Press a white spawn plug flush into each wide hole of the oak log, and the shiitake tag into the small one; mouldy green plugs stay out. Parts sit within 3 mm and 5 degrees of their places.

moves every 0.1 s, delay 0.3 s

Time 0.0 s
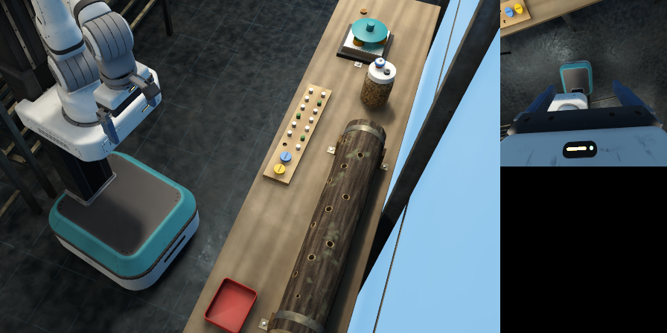C556 R440708419500600500446500416110e384640494

hold
B503500500
B512500500
B523500500
B533500500
B541500500
B546500500
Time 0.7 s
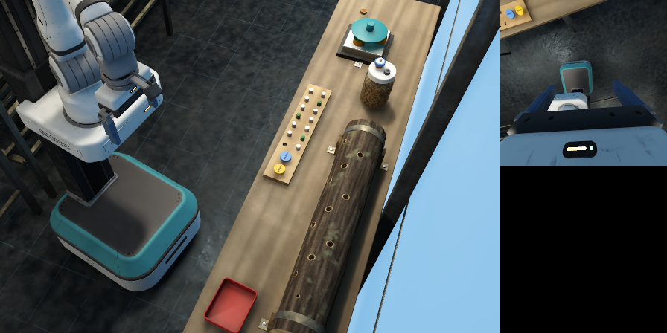C556 R442708417501600499446500416110e386640493

B547500500
B544500500
B538500500
B530500500
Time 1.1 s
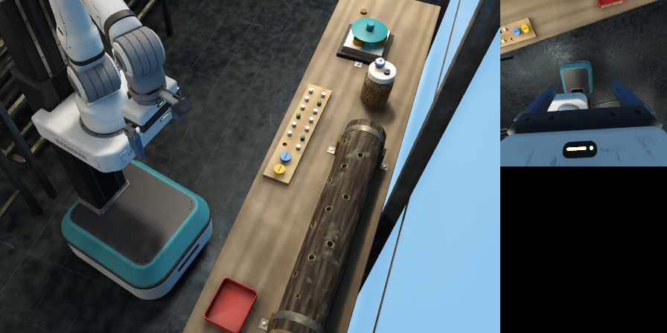C556 R457708408500600500446500416110e399640484

B519500500
hold
hold
hold
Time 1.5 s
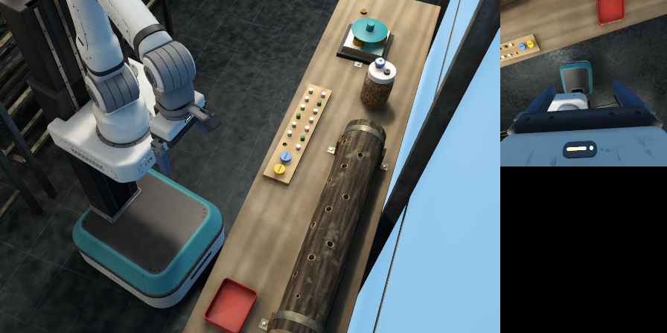C556 R469708400500600500446500416110e412640476

hold
R509507507500500500460
R517515516500499500460
R526523523500498500460
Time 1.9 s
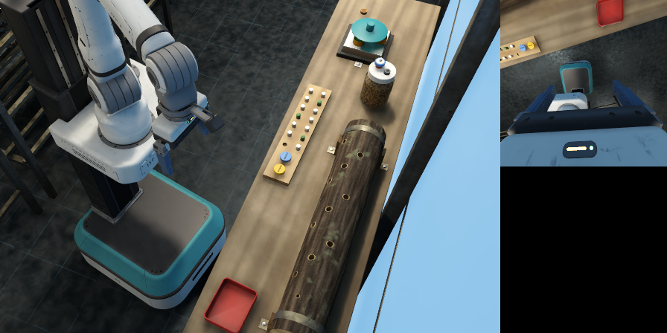C556 R469708399500600500446500416110e414640475

R531527527500498500460
R533529530500498500460
R534530531500497500460
R535531531500497500460
